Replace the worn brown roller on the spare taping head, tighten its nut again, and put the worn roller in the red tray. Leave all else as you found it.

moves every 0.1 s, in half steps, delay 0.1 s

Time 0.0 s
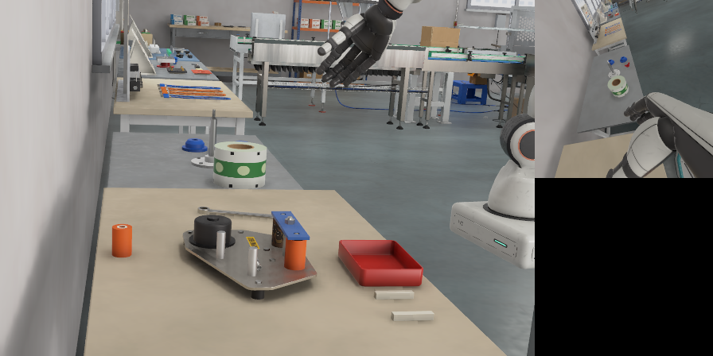C513 R537535724426564481511540591136t521485675i530648677m506649678r482650673l460647646e687489692

hold
B505499500
B518497500
B533494500
B541493500
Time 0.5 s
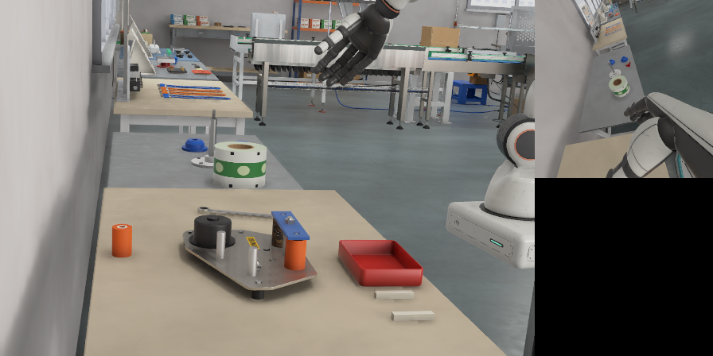C513 R533535724425564481511540591136t521485675i530648677m506649678r482650673l460647646e684489691

B538493500
B526495500
hold
hold
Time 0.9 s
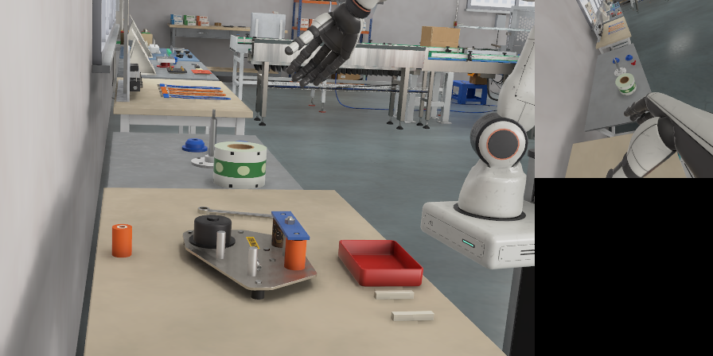C513 R518536721426565481511540591136t521485675i530648677m506649678r482650673l460647646e668489689

hold
hold
hold
hold
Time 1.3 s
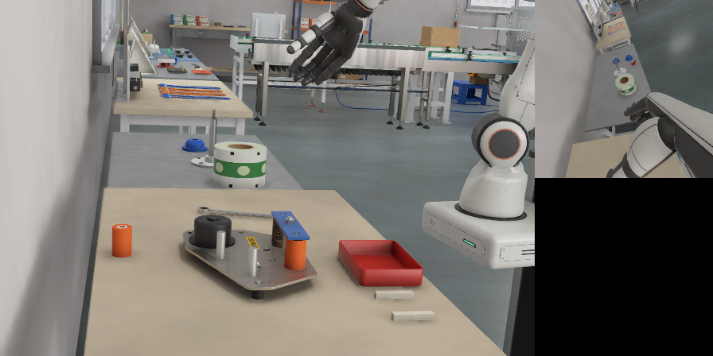C513 R519535721426564481511540591136t521485675i530648677m506649678r482650673l460647646e668489689

hold
R500506486506494500500
R498512467511486500500
R496520446517480500500
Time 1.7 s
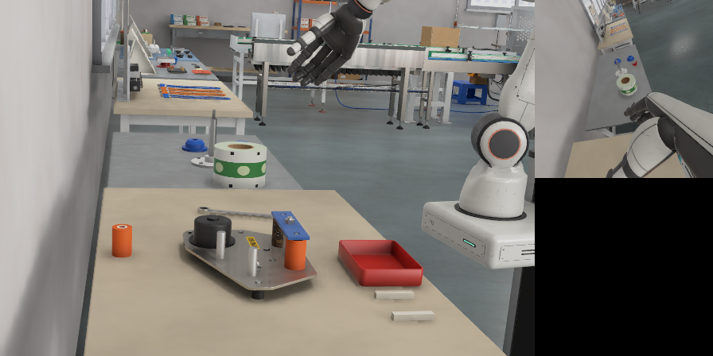C513 R519536719427565480508537593136t521485675i530648677m506649678r482650673l460647646e669489689

R495526431524472498500
R494536411530464498500
R493540398533460498500
R494542391535458498500
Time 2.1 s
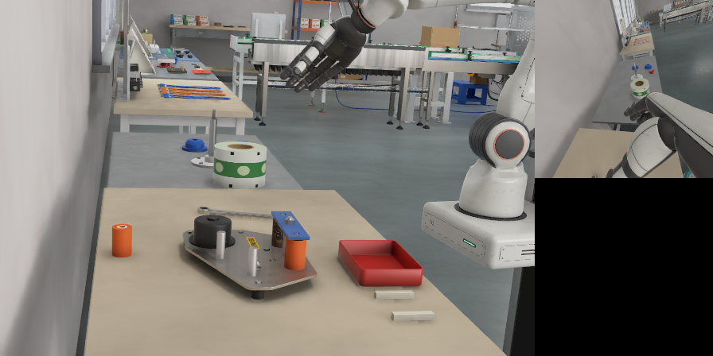C513 R518543702432570478487517598136t521484675i530649677m506649678r482650673l460647646e672490694

R491544388537456497500
R491544388534454497500
R491544388534454497500
R493544387535454498500
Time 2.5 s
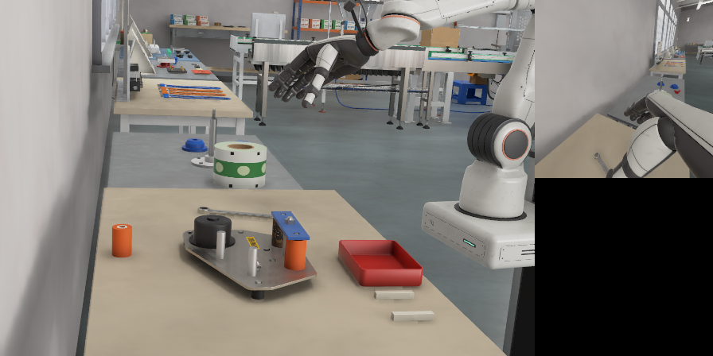C513 R516553678441578479455490589136t521484675i530649677m506649678r482650673l460647646e667489701

R494544388534454497500
R493544387534454497500
R493544387534454497500
R491544386537454497500
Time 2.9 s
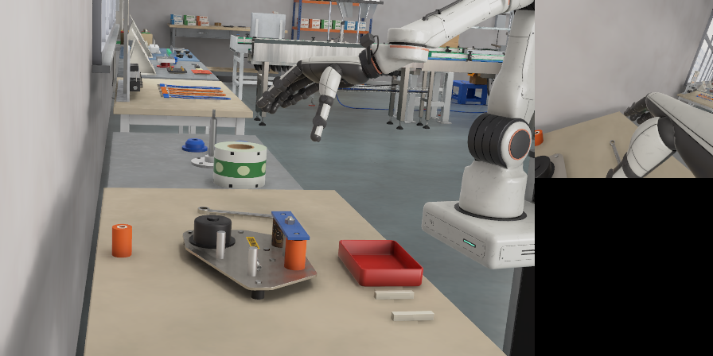C513 R515561656449584484432472568136t521484675i530649677m506649678r482650673l460647646e656486700

R491544388535454498500
R493544390534456497500
R494542394531458497500
R494534411527464498500
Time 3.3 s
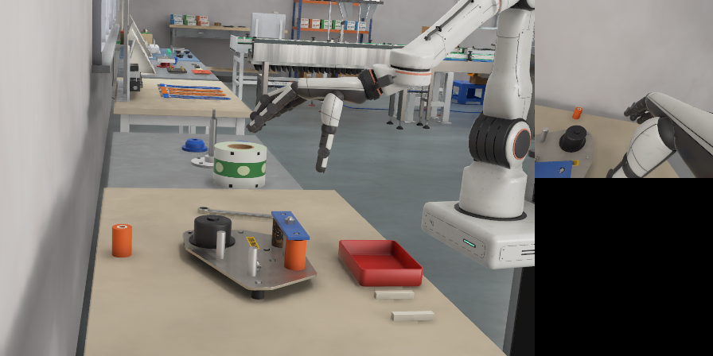C513 R514573629456589494413459526136t521484675i530649677m506649678r482650673l460647646e643485692

R496528429521470498500
R498518451514478500500
R497512469508484500500
R497504489
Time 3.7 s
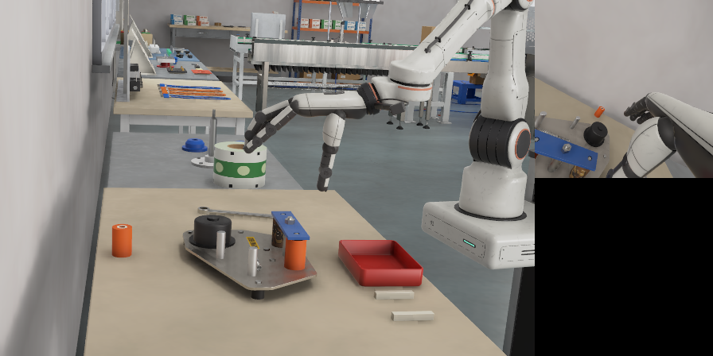C513 R513579614457590500410457501136t521484675i530649677m506649678r482650673l460647646e635485684

hold
R500496503499500499500
hold
R500498503
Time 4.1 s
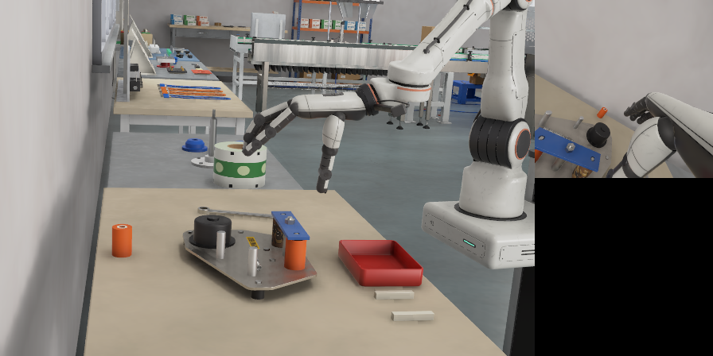C513 R513579613458591500409458499136t521484675i530649677m506649678r482650673l460647646e634486683

hold
hold
R500498506
R500496506
hold
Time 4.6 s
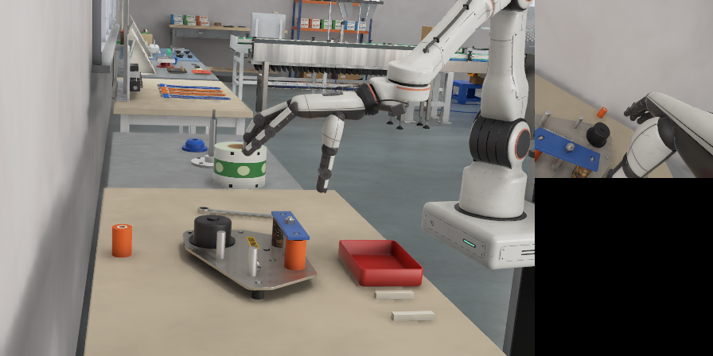C513 R513579613458591500409458499136t521484675i530649677m506649678r482650673l460647646e634486683

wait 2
Rt507504501i500504499m500501500
Rt548533502i502518492m500512499r500504499
Rt580576484i505539478m500531493r498519494l496506496
Rt574612455i507547467m500552479r496536483l492510493
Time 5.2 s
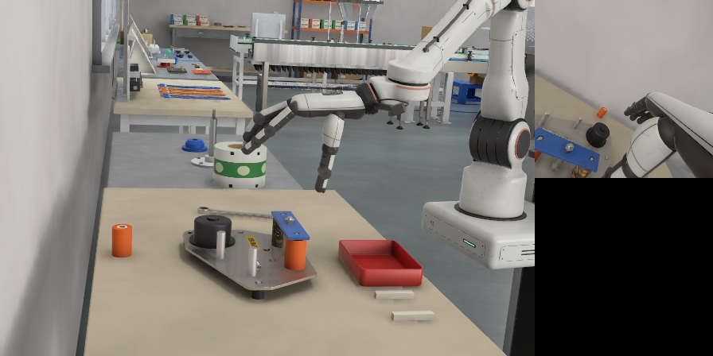C513 R513579613458591500409458499136t536492678i530653675m506652678r482651672l460647646e634486684

Rt520622434i506537469m501546476r494544472l487520484
Rt480589447m501533477r495530478l487523479
Rt471547471m500516486r497515488l491516484
Rt485512495i499500500m500506495l496507492
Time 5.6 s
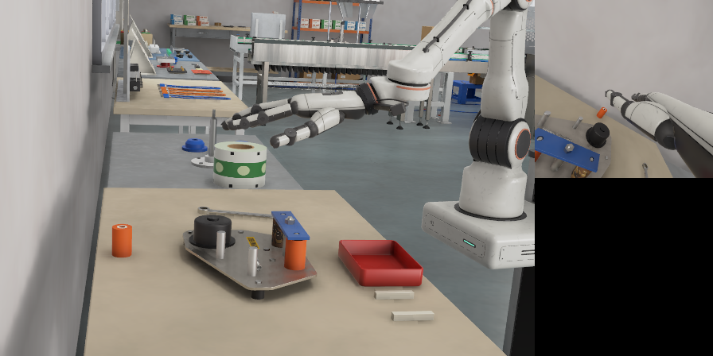C513 R513579613458591500409458500063t607617624i537697646m506706656r477693650l451660637e634486683

Rt495491509i491472522m499469521r500489509l499500499
Rt491470517i486427538m499401529r503433528l502472516
Rt476451515i490390529m501359482r508374499l513416511
Rt459440501i497405508m503387440r510377445l521394471
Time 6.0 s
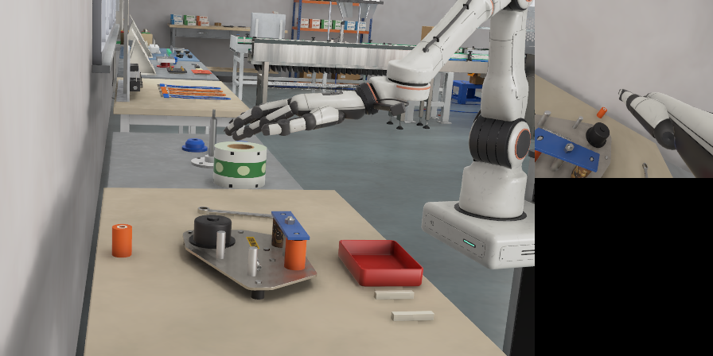C513 R513579613458591500409458499016t580632619i528665670m505674673r476679659l446661635e634486683

Rt461449490i501445496m502448438r507430424l518425439
Rt472467491l512473450
Rt489488495i500495498l504497480
Rt494498496i500497499m501500494l501500493
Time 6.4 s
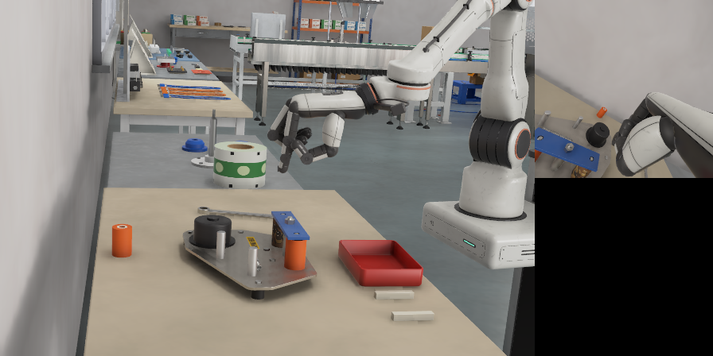C513 R513579613458591500409458499000t539566621i524571678m508562612r486557597l467555592e634486684

R503504497t498499497r500500499
R505514489
R507526476
R508536463500498500500t498501498m500500499
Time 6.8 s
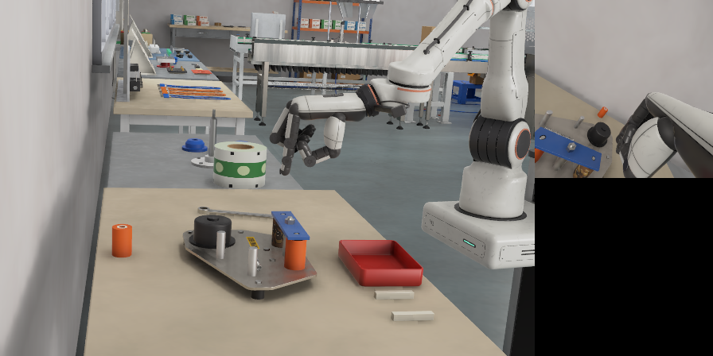C513 R513579613458591500409458499000t532562617i524567677m509562606r486557594l468555585e633486682

R511544455
R512546453499498501500
R511542460
R508534474
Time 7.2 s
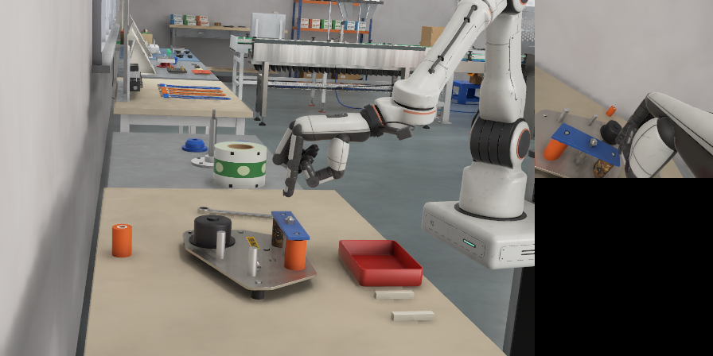C513 R515589603458591499409458499000t530562615i525567676m509562605r486557594l468555585e628488674

R505526486500498500500
R504520493
R501518499
R501518501
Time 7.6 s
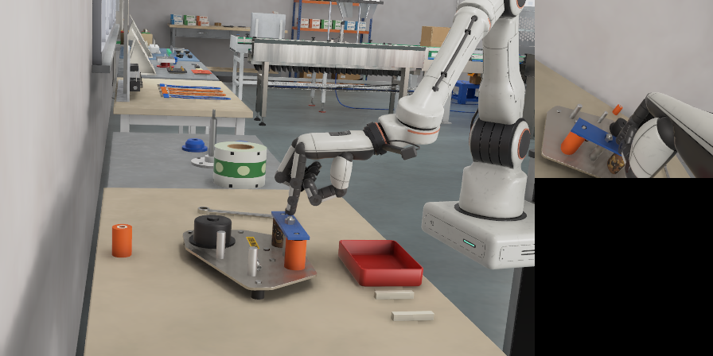C513 R516596598458591499409458498000t530562614i525567676m509562605r486557594l468555585e625490669

R501514504
hold
hold
R500506503
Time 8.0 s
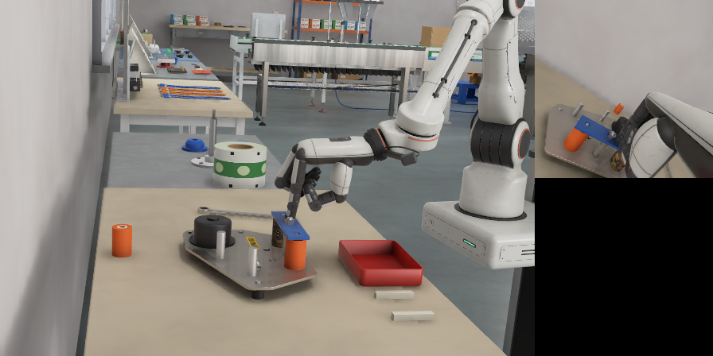C513 R516598598457590499410457498000t530562614i525567677m509562605r486557594l468555585e624490668

hold
Ri500502501
hold
R499506501
R494504500
R491502497
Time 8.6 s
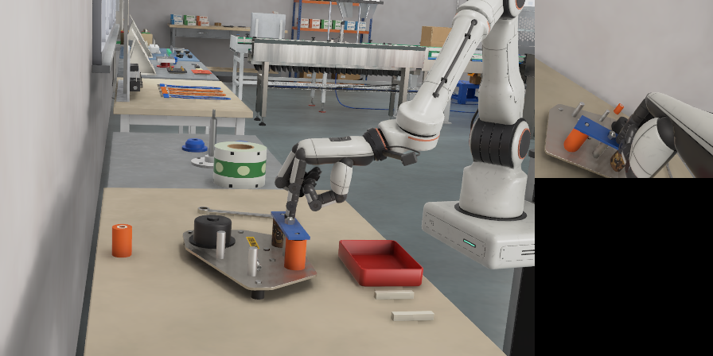C513 R516598598457590499410457498000t530563614i525568677m509562605r486557594l468555585e624490668

R490500496
R490500496i499500500
R490498496
R494496494
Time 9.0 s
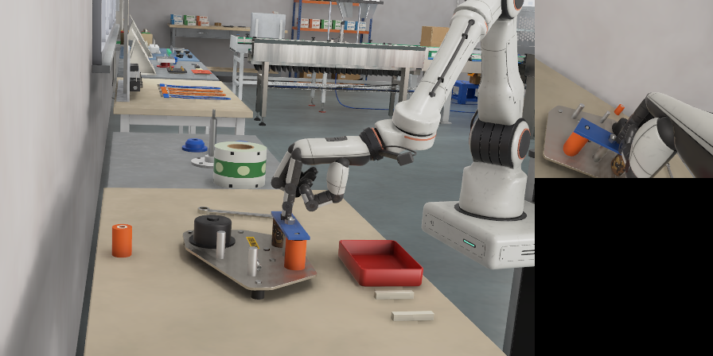C513 R514598597458591499409458498000t530563614i524568677m509562605r486557594l468555585e623491667

R497496492i500501500
R498498490
R500500492i500499500
R503500489i500501500
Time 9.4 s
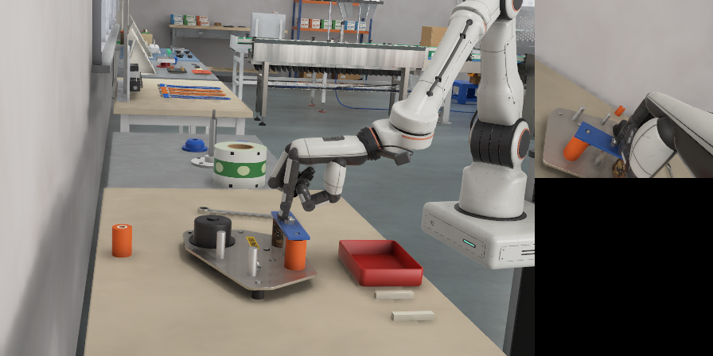C513 R513598595458591499409458498000t530563614i524569677m509562605r486557594l468555585e622491666

R505498489i500499500
R504496490i500498499
R506496491i500495499
R508498491i501492498
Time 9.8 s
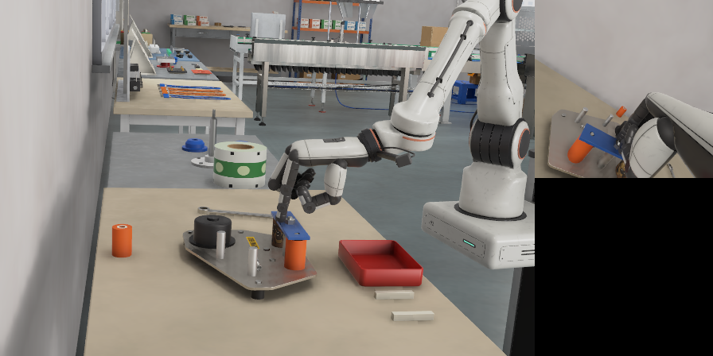C513 R513598592458591499409458498000t530563614i524573678m509562605r486557594l468555585e621492664

R510500493
R511500494i501493498
R514500497
R514500500
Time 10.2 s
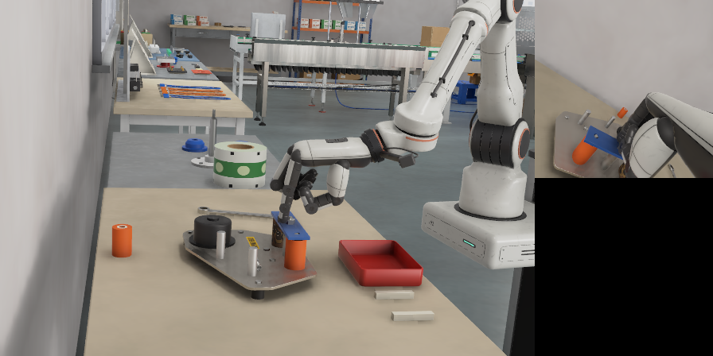C513 R514598590457590499410457498000t530563614i524573678m509562605r486557594l468555585e621492663

R514500500i501491497
R514502503i502490497
R514502505i502490497
R514502508i501491497
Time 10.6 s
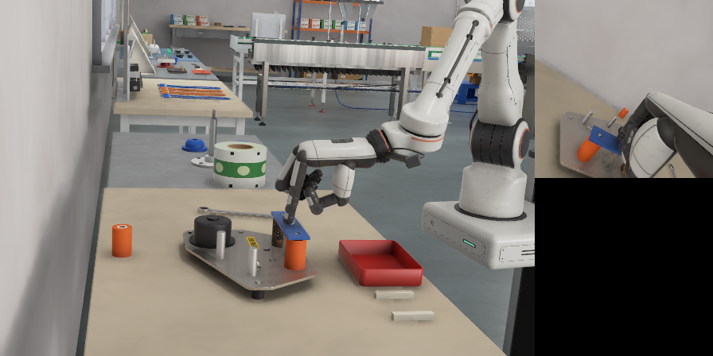C513 R517597589457590499410457497000t530563614i524570678m509562605r486557594l468555585e622492663

R514502511
R512502517
R509498517
R506498514i500498499
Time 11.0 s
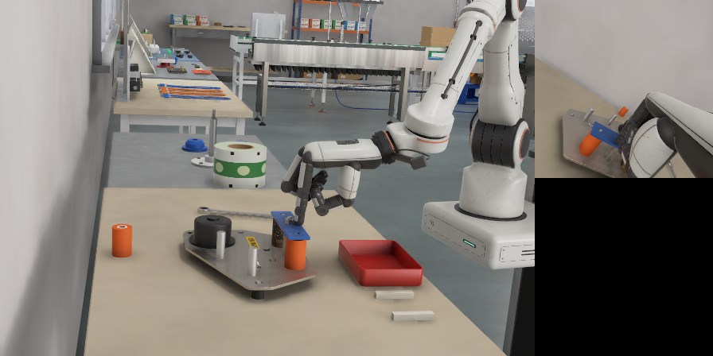C513 R519598589458591499410457498000t530562614i525564675m509562605r486557594l468555585e623491664

R502498513i499502501
R499498513i499505502
R499498513i499503501
R496498513i499504501
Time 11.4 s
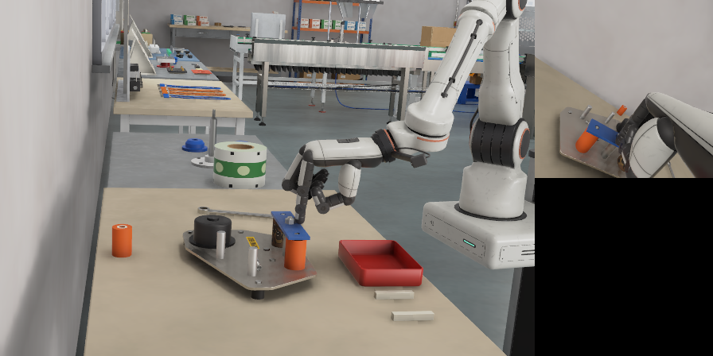C513 R520598592458591499409458497000t530563614i525564675m509562605r486557594l468555585e624491666

R492498514i499505502
R492498514i499504501
R490498513
R487498510i499506502
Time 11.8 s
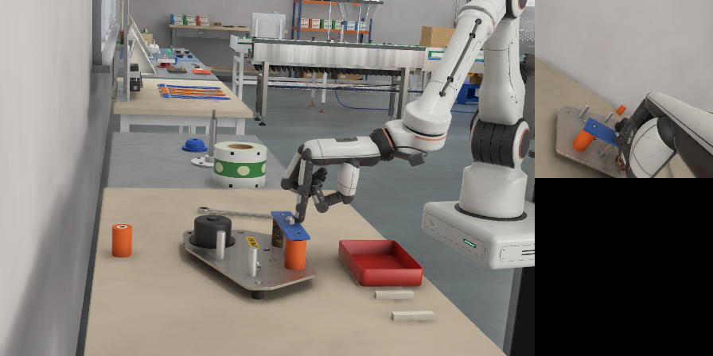C513 R519598594458591499409458497000t530562614i525562675m509562605r486557594l468555585e624490667

R485498507i498510504
R485498504i498511504
R484498502i498510503
R484500499i499509503
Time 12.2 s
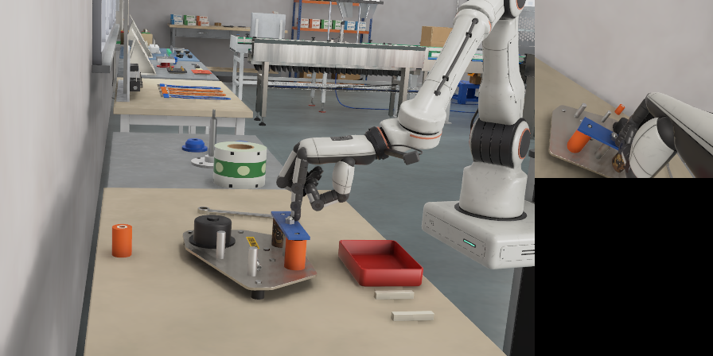C513 R517597596458591499409458497000t530562614i525562675m509562605r486557594l468555585e624490668

R484500496
R490500493i499507502
R494498492i499503501
R494498492
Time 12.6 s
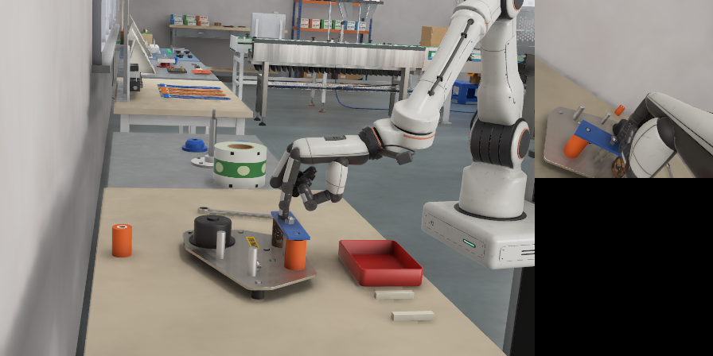C513 R514598595458591499409458498000t530563614i524573678m509562605r486557594l468555585e622491666

R497498492i500496499
R501498493i501494499
R503496491
R504496490i500497499
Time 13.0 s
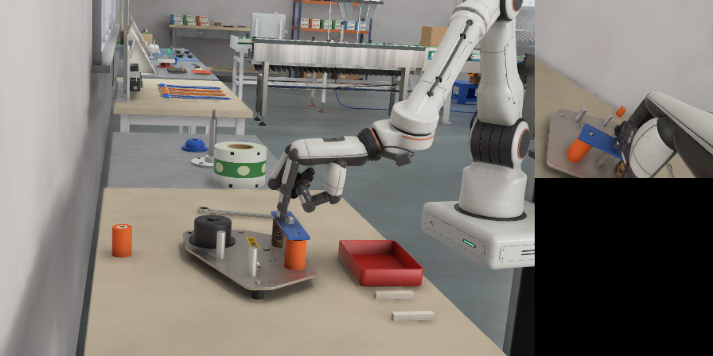C513 R513598593458591499409458498000t530563614i524572678m509562605r486557594l468555585e621492665

R508498491i501495498
R510500493i501494498
R511500494
R513500496i501495499
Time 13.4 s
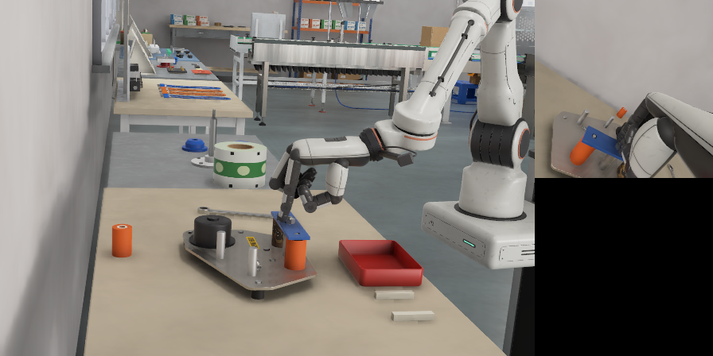C513 R513597591457591499410457498000t530563614i524572678m509562605r486557594l468555585e621492664

R516502498i501495498
R517502500i501493498
R516502501i501493498
R514502505i501491497
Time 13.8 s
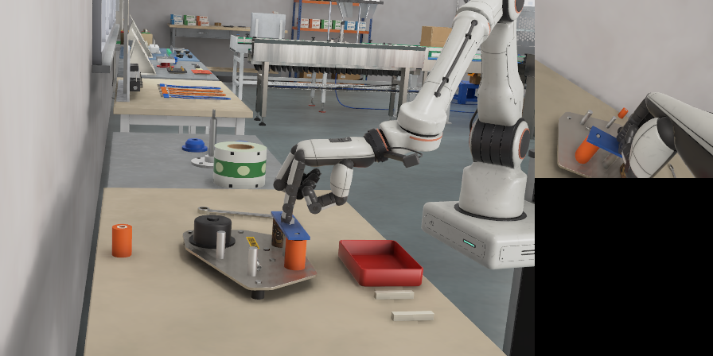C513 R515597589457590499410457498000t530563614i524572678m509562605r486557594l468555585e622492663

R514502508
R513502510
R513502515
R509500517i500497499
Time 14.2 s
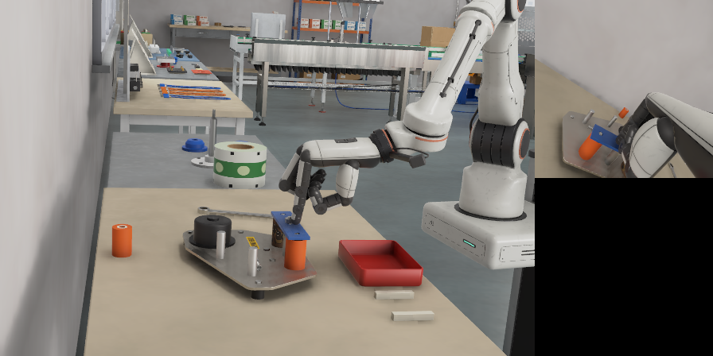C513 R518597588457590498410457497000t530563614i525566676m509562605r486557594l468555585e623491664

R506498514i500499500
R503498511i500502501
R500498511i499503501
R500498514i499503501
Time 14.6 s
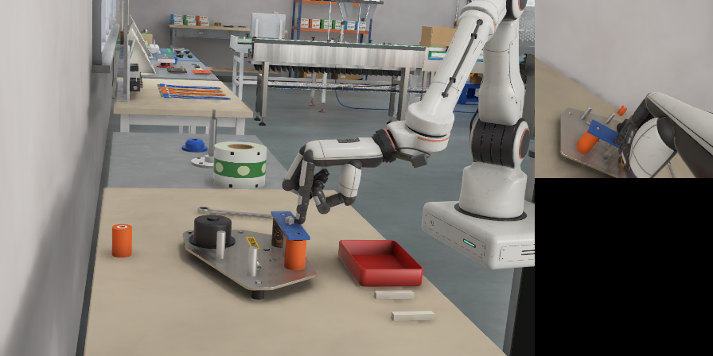C513 R520597592458591499409458498000t530562614i525564675m509562605r486557594l468555585e624491666

R497498514i499504502
R493498513i499505502
R490498513i499507502
R490498513
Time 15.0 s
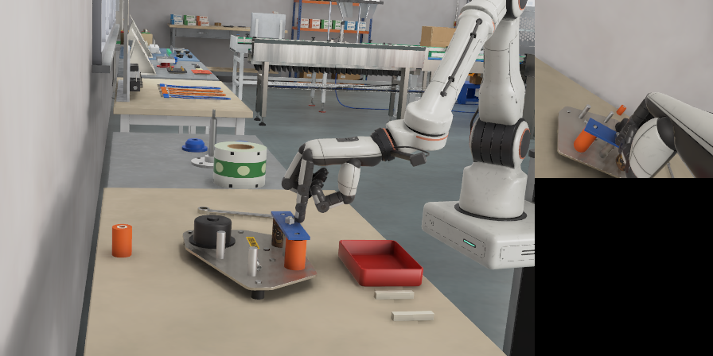C513 R519597593458591499409458497000t530562614i525563675m509562605r486557594l468555585e624490667

R489500511i498511504
R487500510
R485500507i497513505
R483500503i498513504
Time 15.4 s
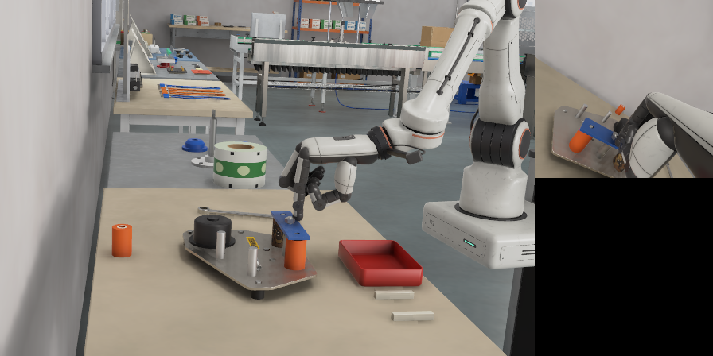C513 R518597596458591499409458497000t530563614i525562675m509562605r486557594l468555585e624490668

R484500499
R487500496i499508502
R489498495i499508502
R491498492
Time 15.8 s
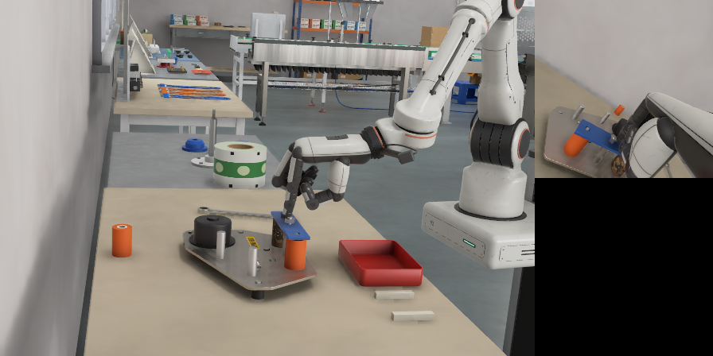C513 R515597596458591499409458498000t530563614i524569677m509562605r486557594l468555585e623491667

R496498490i499506502
R500500492i499504501
R500498492i500501500
R500496492i501494498
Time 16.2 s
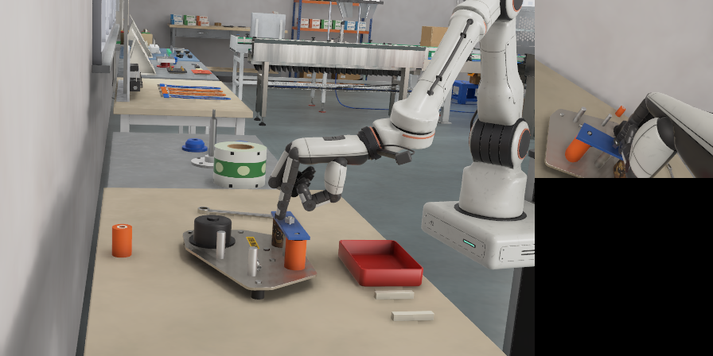C513 R513597594458591499409458498000t530563614i524574679m509562605r486557594l468555585e622491665

R503496491i501494498
R507498493i501495499
R508498494i501495499
R510500493i501494498
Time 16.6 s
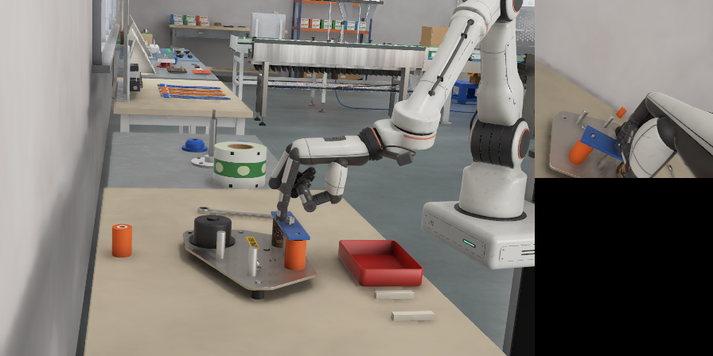C513 R513597591458591499409458498000t530563614i524573678m509562605r486557594l468555585e621492664

R511500494
R513500496i501493498
R516502498
R516504501i500495498
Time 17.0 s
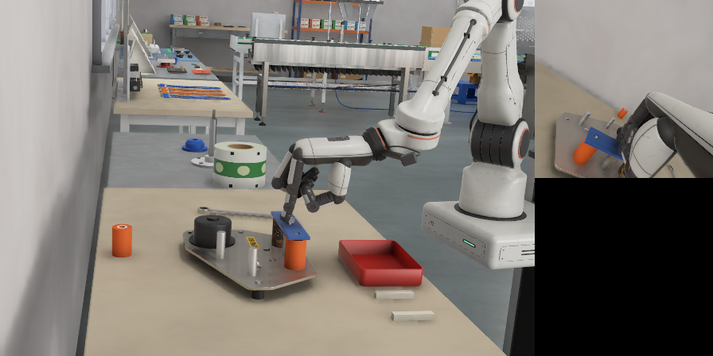C513 R515596589457590499410457498000t530563614i524570677m509562605r486557594l468555585e622492664

R514504505i500495498
R513502507
R514502511i500498499
R513502515
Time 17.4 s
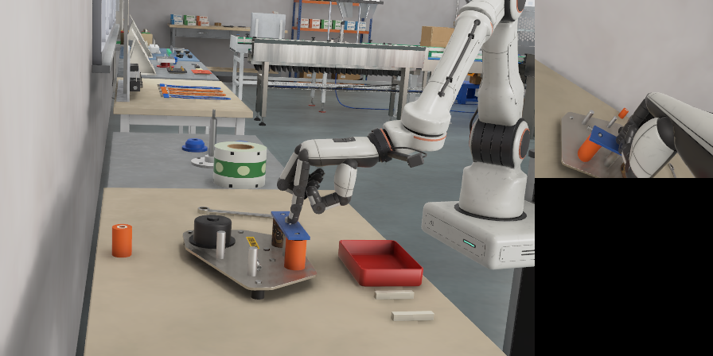C513 R517597588457590499410457497000t530562614i525567676m509562605r486557594l468555585e623492664

R509500517i500499500
R507498515i500499500
R504500515
R502500513i499503501
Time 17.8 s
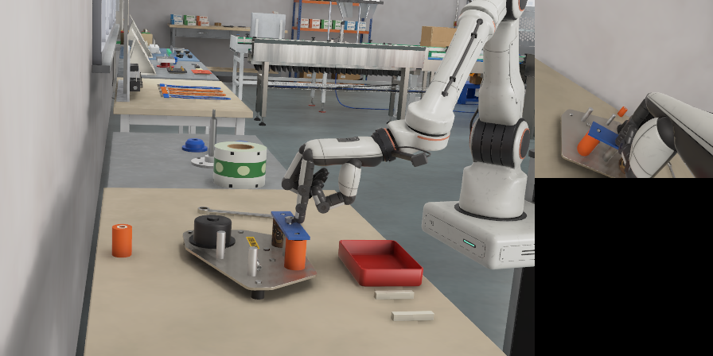C513 R520597591458591499409458498000t530562614i525564675m509562605r486557594l468555585e624491665

R499498513i499503501
R496496513
R493498513i499505502
R492498514
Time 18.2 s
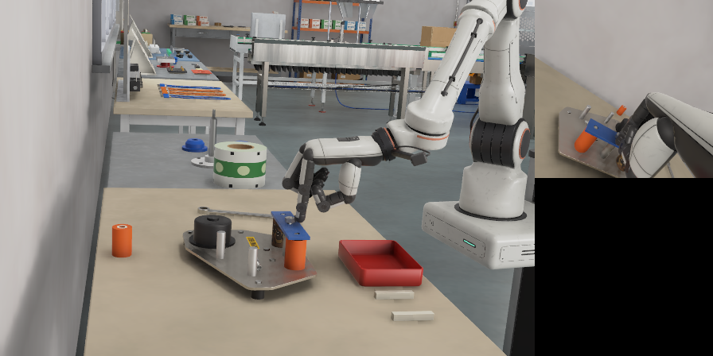C513 R520597593458591499409458497000t530562614i525563675m509562605r486557594l468555585e625490667

R492500514i499507503
R489500511
R486500509i498509503
R486500506i498511504
